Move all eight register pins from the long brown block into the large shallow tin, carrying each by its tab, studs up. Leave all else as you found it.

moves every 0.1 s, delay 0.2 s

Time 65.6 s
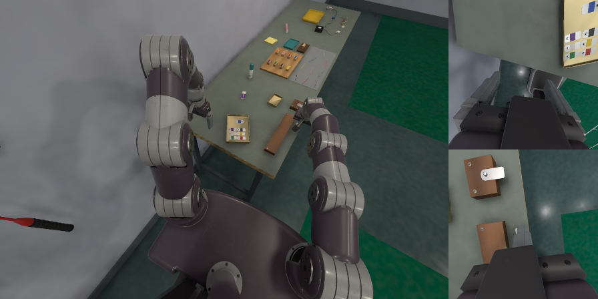C560 R604682398520592534585500448000e576609314 L473659379500600500589500455094e472552330

R500498509505500497500
hold
hold
hold
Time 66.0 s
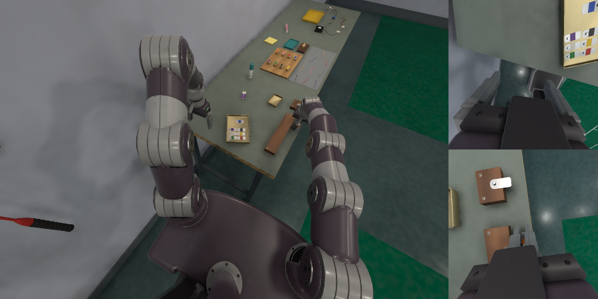C560 R604681402524589540585500448011e575609315 L473659379500600500589500455094e472552330

R500501500501500500503
R499502501502501500500
R499502500501501499495
R500502499
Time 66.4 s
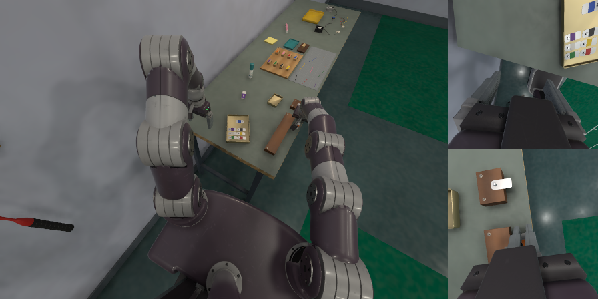C560 R604681402525588540585500448014e575610315 L473659379500600500589500455094e472552331

R500503498
R500504498
R500503498
hold
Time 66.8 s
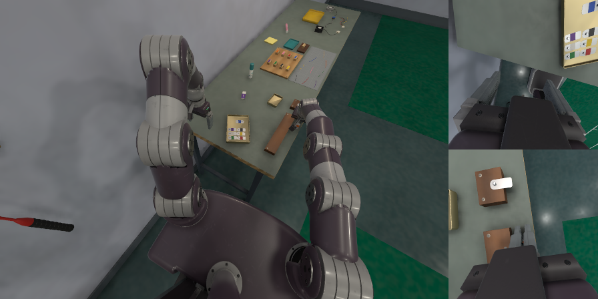C560 R604683403526588541585499447008e574612315 L473659379500600500589500455094e472552330

hold
R498502495499500502500
R496503491497500503500
R494503487494500504500
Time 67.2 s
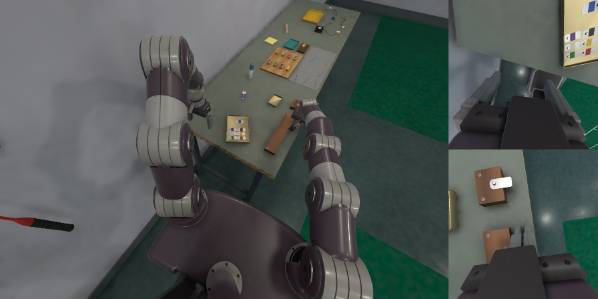C560 R604683403526588541585500447008e574612315 L474659380500600500589500455094e473552331

R492504484492500504500
R490504482491500505500
R490504481491500505500
R490504481492500505500
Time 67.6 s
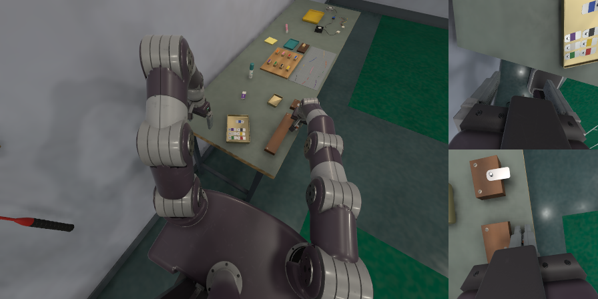C560 R602683399522591535585500447008e574610315 L474659380500600500589500455094e473552331

R490504481493500505500
R490504482493500505500
R490504482493501504500
R491504481493505504500
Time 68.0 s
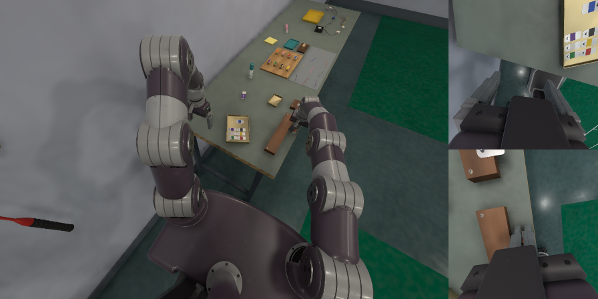C560 R598683393515596525585500447008e574606315 L474659379500600500589500455094e473552331

R492504480494510504500
R493503479495514504500
R493503480495517504500
R493503479495518504500
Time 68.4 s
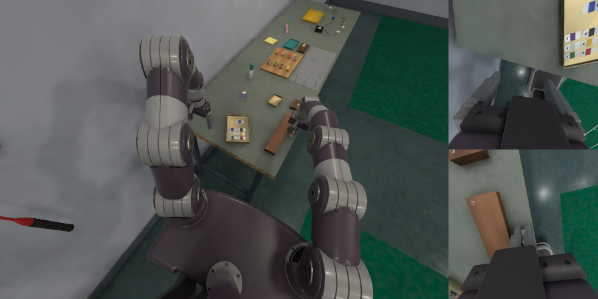C560 R594684386511598516581500441008e573602315 L474659379500600500589500455094e473552331

R493503479495519505500
R494503480496519505500
R495503482497519504500
R497503485497518503500
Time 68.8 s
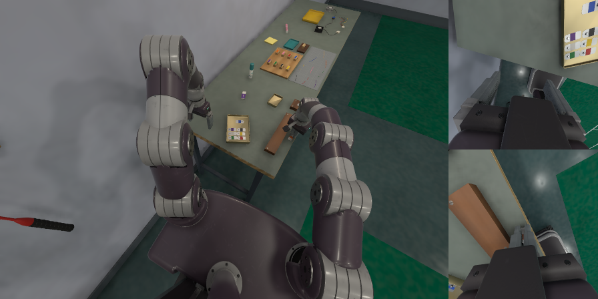C560 R591684378508599507559501420008e573597313 L474659380500600500589500455094e473552331

R499503487498517503500
R499503488499518502500
R499503488499519501500
R499503488499519501500
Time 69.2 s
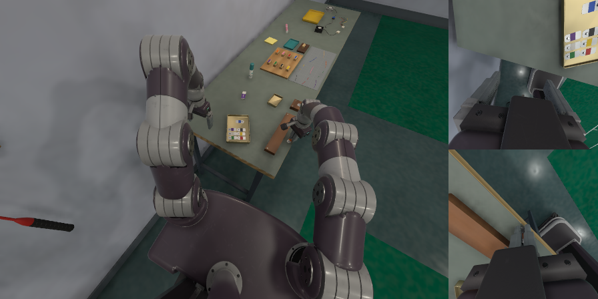C560 R590684373505600503536501407008e574594312 L474659380500600500589500455094e473552331

R499503489499518501500
R499502489500518500500
R499502490500518500500
R499502490499519501500
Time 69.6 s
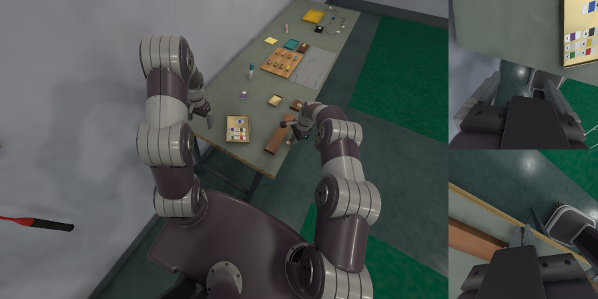C560 R589684370504600501512501401008e574592312 L474659380500600500589500455094e473552331

R499502491499519501500
R500502492500518500500
R499502493500518500500
R499502492500519501500
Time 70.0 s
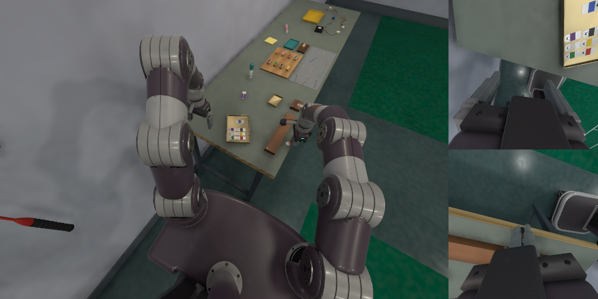C560 R589684367503600500485500401008e574590311 L474659380500600500589500455094e473552331

R498502492499519501500
R498502492499518500500
R498502493500517500500
R498502493500516500500
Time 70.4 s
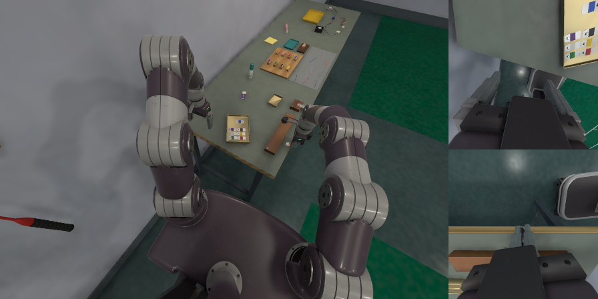C560 R588685364502600499458500409008e574588310 L474659380500600500589500455094e473552331

R498502494499514500500
R499499496499508500500
R500496497
R500493498
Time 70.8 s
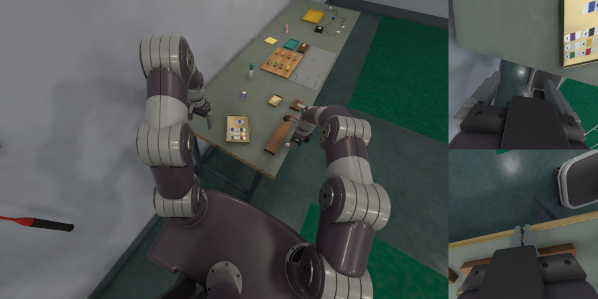C560 R587685362502600499437500422008e573587309 L474659380500600500589500455094e473552331

R500492499500499500503
R500494501501493501500
R501496503502488503500
R501497503502487503500
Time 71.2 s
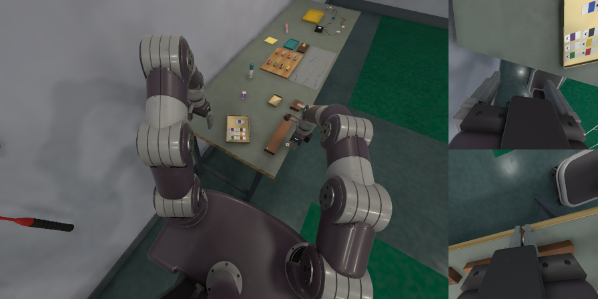C560 R587683362502600498437500422011e573585309 L474659379500600500589500455094e472552331

R500498502502489503500
R500500501
R500501500501498500500
hold
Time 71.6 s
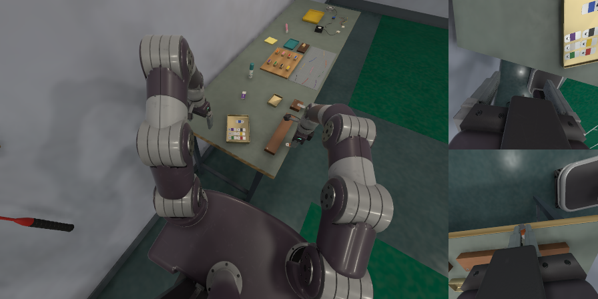C560 R587682363498600501451500413011e574585308 L473659379500600500589500455094e472552331

R500499498500500500500
hold
hold
hold
hold
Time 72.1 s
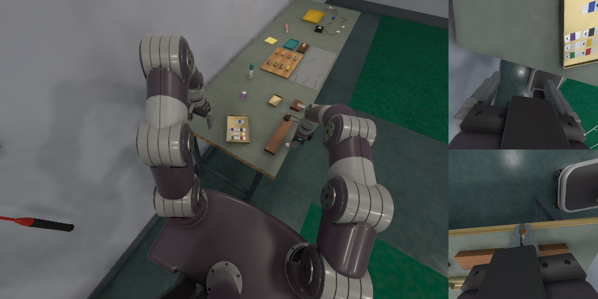C560 R587682363498600501453500412011e574585309 L474659379500600500589500455094e472552331

R500500500
hold
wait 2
R499499499500494500500
R497499500500489500500
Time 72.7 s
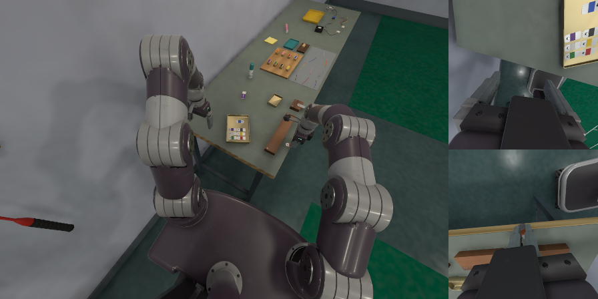C560 R587682364498600501453500412011e574585309 L474659379500600500589500455094e472552331

R496499502500486500500
R497500502500486500500
R498501501500488500500
R498501500500491500500
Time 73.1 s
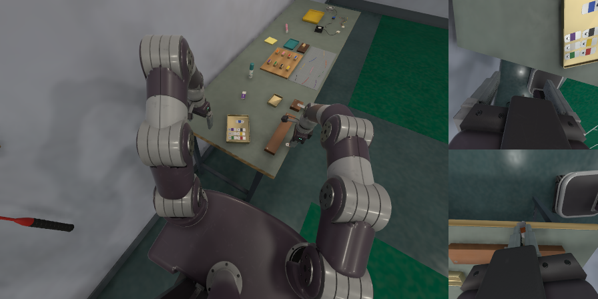C560 R586682365498600501468500405011e574586309 L474659379500600500589500455094e472552331

R499502499500495500500
R500503499
R500504499
R500505499
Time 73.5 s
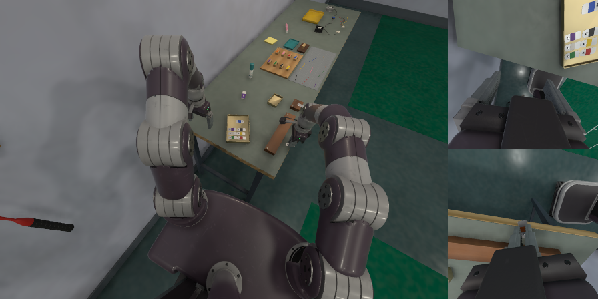C560 R585683365498600500479500402011e573587310 L474659379500600500589500455094e472552331

hold
R501502498
hold
hold
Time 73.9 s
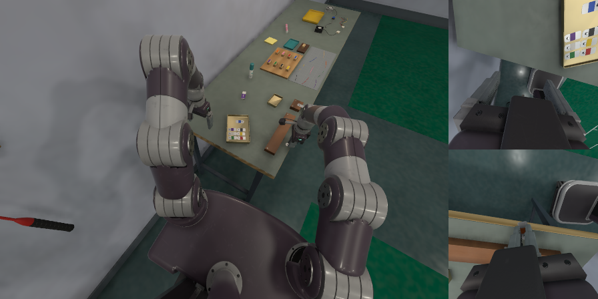C560 R585685365498600500479500402011e573588310 L474659380500600500589500455094e473552331

R501502498500504501500
R501502498500508501500
R500502498500512500500
R500502498500515500500
R500502497500517500500
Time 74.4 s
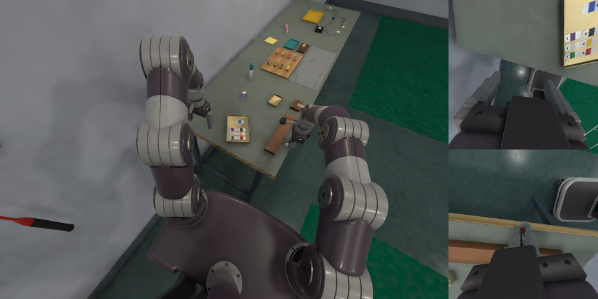C560 R585685365497600501473500404011e574588310 L474659380500600500589500455094e473552331

R500502497500517500500
R500502497500515500500
R500502497500512500500
R500499498500507500500
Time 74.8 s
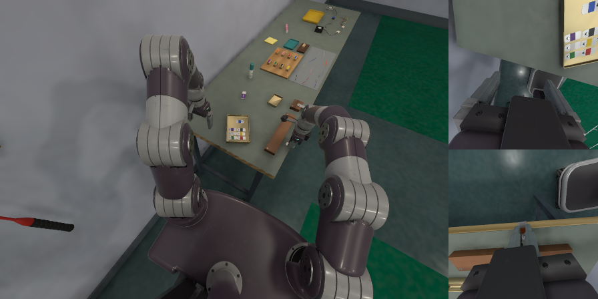C560 R585685365498600502449500414011e574588310 L474659380500600500589500455094e473552331

R500496498
R500493498
R501493498500500500515
R505495496499498500500
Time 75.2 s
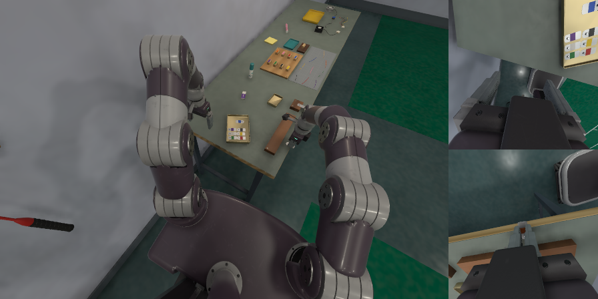C560 R585684365498600502442500418011e573587309 L474659379500600500589500455094e472552331

R509496494499496499500
R509497493499496499500
R508498494499496499500
R505499496
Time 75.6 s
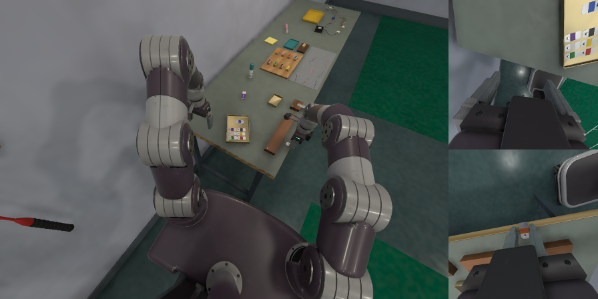C560 R587682364499600501445500417026e574585309 L474659379500600500589500455094e472552331

R501501498
R500501499
hold
hold
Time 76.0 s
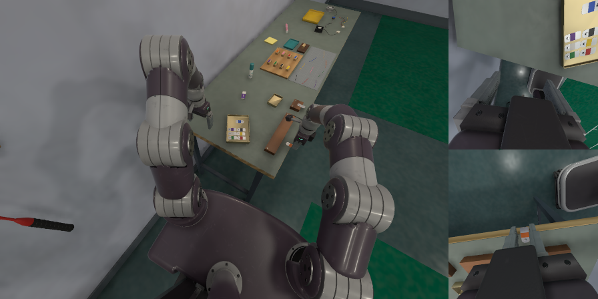C560 R589682362500600500448500415026e575585308 L474659379500600500589500455094e472552331

hold
R500502497501503500500
R501506497501506500500
R501507497
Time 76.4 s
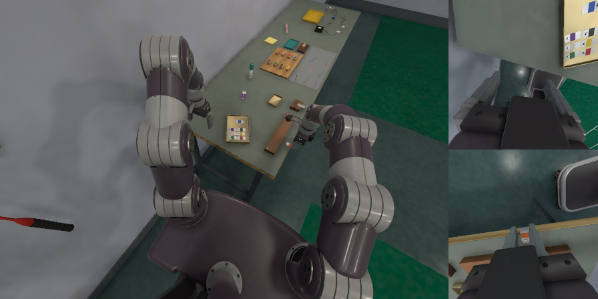C560 R589683362500600500446500416026e575585308 L474659379500600500589500455094e472552331

R501506498
R500504499
R500501499
hold
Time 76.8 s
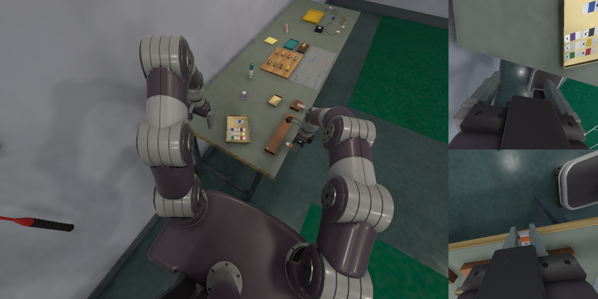C560 R589686362500600500443500418026e575587309 L473659379500600500589500455094e472552331

R500499498500501500489
hold
hold
hold
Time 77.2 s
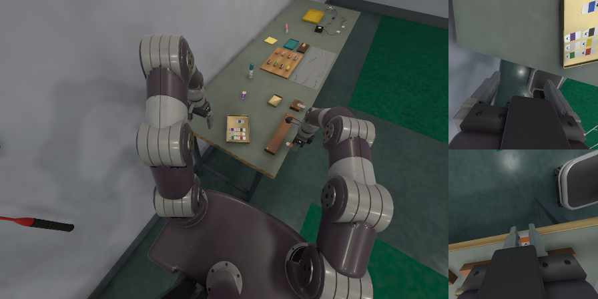C560 R589686362500600500442500418019e575587309 L474659379500600500589500455094e472552331

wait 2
R500482499
R498467501500499500500
R487468507502495499500
R473479513504491499500
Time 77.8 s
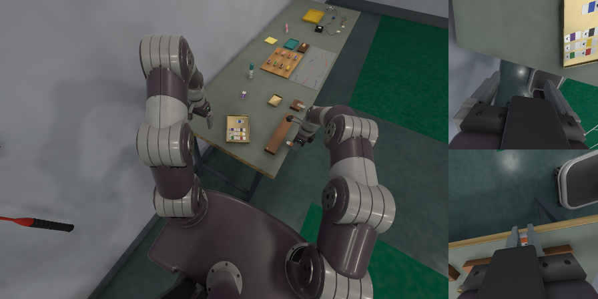C560 R589679362500600501443501418019e575582307 L473659379500600500589500455094e472552331

R462485520505489499500
R456489523505489499500
R454493524506488499500
R453496523506488498500
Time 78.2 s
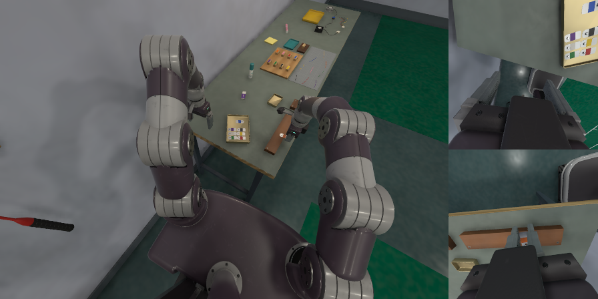C560 R577672369501600506454506412019e568579307 L474659380500600500589500455094e472552331

R453497523506488498500
R453499523506488498500
R454501523506489498500
R454502524506489498500
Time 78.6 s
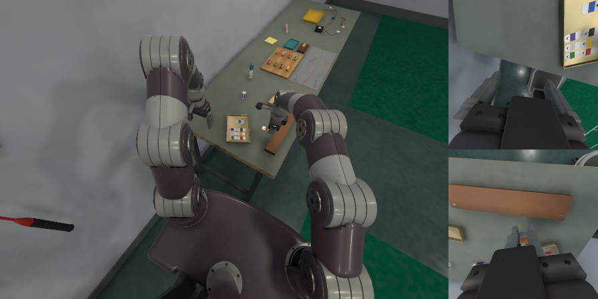C560 R556671379503599514471515406019e557581310 L474659379500600500589500455094e473552331

R454505523506488497500
R455508522506488497500
R464509517506491498500
R476508512505493498500
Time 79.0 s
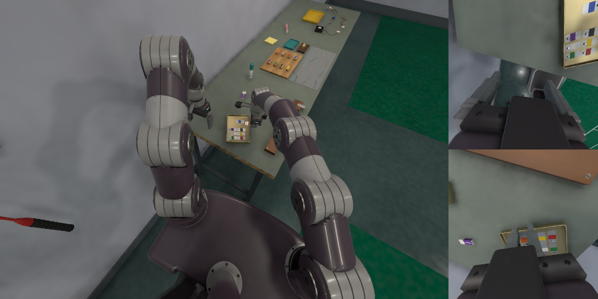C560 R534673391504597523490523403019e543594314 L474659379500600500589500455094e473552331

R488505506503496499500
R497502502
hold
R501500499
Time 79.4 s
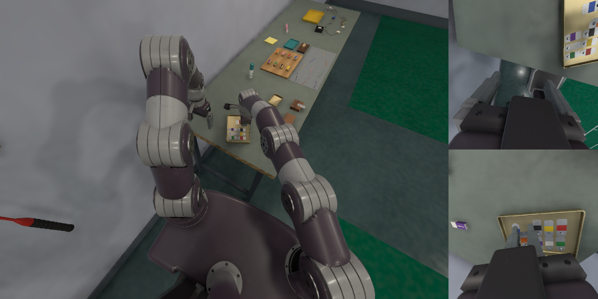C560 R527676395505596527497528404019e539601314 L474659379500600500589500455094e473552330

hold
hold
hold
hold
R501498498
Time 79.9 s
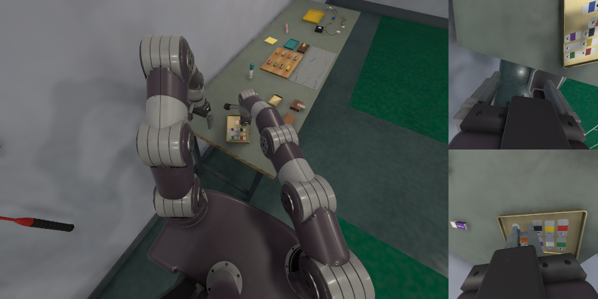C560 R527676395505596528497528404019e539601314 L474659379500600500589500455094e473552330

hold
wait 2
R504501499500499500500
R506503499
R505508499
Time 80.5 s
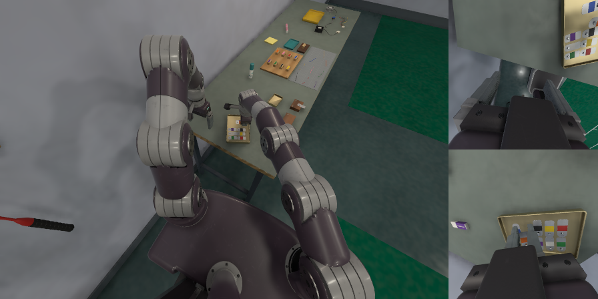C560 R527676395505596528497528404019e539601314 L474659379500600500589500455094e473552331

R502512498
R500510498
R500506498500500500510
R501502499500500500506
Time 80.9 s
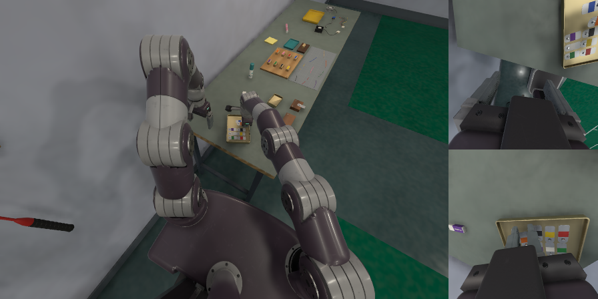C560 R529680395504596527498527404019e540604315 L474659379500600500589500455094e473552330

hold
hold
hold
R500499498
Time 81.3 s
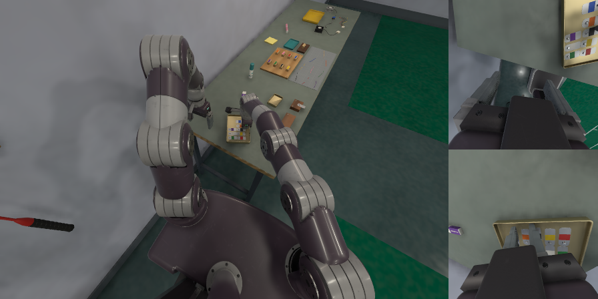C560 R529682395505596527498527404025e540605315 L474659379500600500589500455094e473552331

hold
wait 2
R501488499
R500476498
R500464495
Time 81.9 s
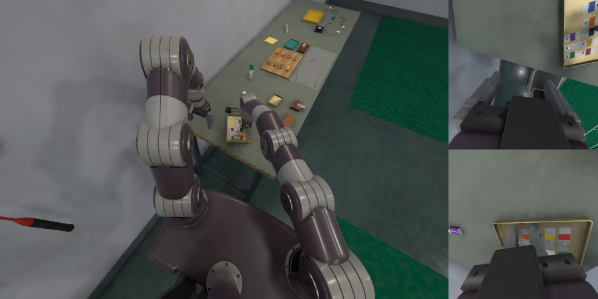C560 R529681395505596527498527404025e540605315 L474659379500600500589500455094e473552330

R499459491500500500540
R499460491500500500540
R499466493500500500540
R500480496500500500534
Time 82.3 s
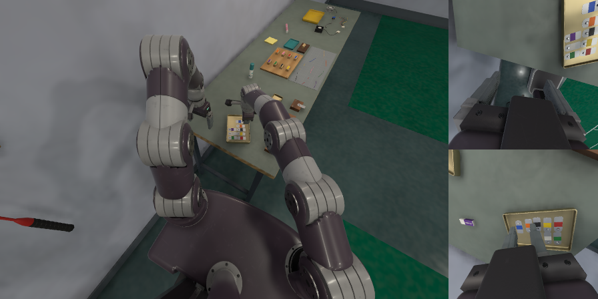C560 R529666393504596528498528404045e540593313 L474659379500600500589500455094e473552331

hold
hold
hold
hold
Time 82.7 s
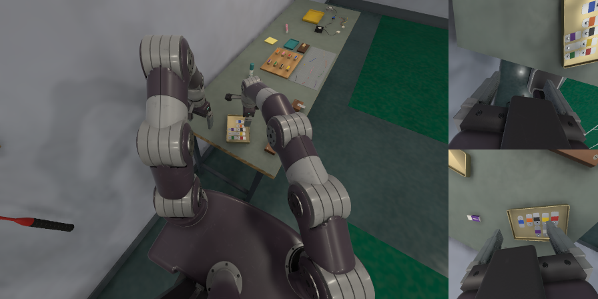C560 R528660392504596528498528404094e540586311 L474659379500600500589500455094e473552331

hold
hold
hold
hold
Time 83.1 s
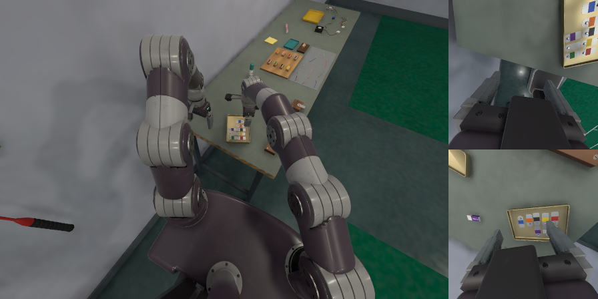C560 R528660392504596528498528404094e540586311 L474659379500600500589500455094e473552331

hold
hold
hold
hold
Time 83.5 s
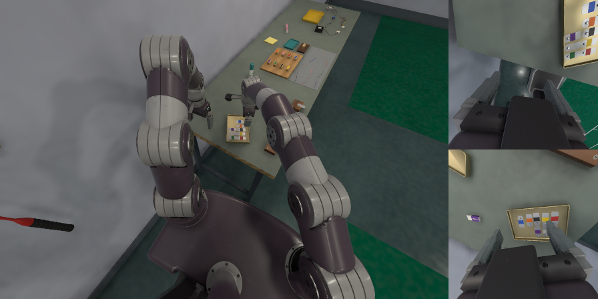C560 R528660392504596528498528404094e540586311 L474659379500600500589500455094e473552331

done
